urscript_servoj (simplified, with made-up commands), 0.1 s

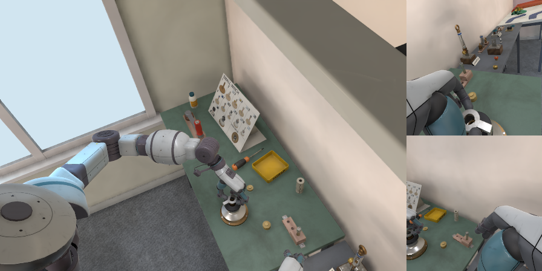R joints 48 57 -22 125 73 -70 40, 595 -194 316, -12 45 -88, 97 26 0, 119, tips 21 -14 152, 30 130 154, 6 130 155. L joints 53 53 -45 106 80 -60 -9, 624 182 114, -19 -17 -97, -66 75 -1, 20, tips 24 -30 133, 25 -85 135, 9 -56 79. Torso joints 514. Camera 399 -511 1438, 15 62 -77, 90 -40 -15
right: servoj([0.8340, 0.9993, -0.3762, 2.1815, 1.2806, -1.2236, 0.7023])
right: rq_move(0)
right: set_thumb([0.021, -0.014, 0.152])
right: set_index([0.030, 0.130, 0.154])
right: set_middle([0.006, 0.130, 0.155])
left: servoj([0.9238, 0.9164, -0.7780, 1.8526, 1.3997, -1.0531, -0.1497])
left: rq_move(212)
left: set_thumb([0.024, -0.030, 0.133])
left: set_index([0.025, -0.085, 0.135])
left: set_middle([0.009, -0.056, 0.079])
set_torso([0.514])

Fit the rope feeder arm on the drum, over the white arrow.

left: servoj([0.9204, 0.9126, -0.7810, 1.8383, 1.4173, -1.0583, -0.1846])
left: rq_move(244)
left: set_thumb([0.024, -0.034, 0.132])
left: set_index([0.026, -0.080, 0.133])
